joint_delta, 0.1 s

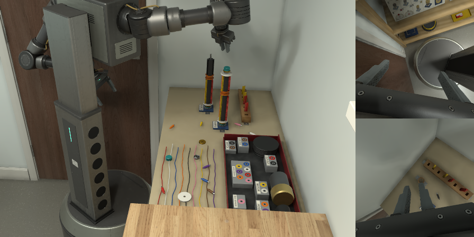R joints 103 50 -106 112 -65 -15 -30, 578 -319 1065, 43 7 -90, 2 -100 -7, 20. L joints -29 28 -68 136 56 -60 106, 134 105 808, 30 -34 -89, -95 -18 -25, 110. Torso joints 820. Base. Camera -969 -1387 1814, 63 57 -53, 67 -74 1

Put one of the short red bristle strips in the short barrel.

R477522464480500488570500 L502501498498498501505500 T501 B500500500
